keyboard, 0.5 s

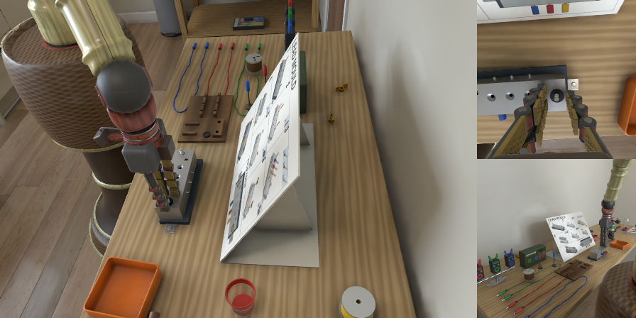R -214 600 496, -1 100 1, -13 1 -99, 28. Camera 672, -7 71 70, 99 10 0

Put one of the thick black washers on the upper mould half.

> d3 r27 w15 q1 z12
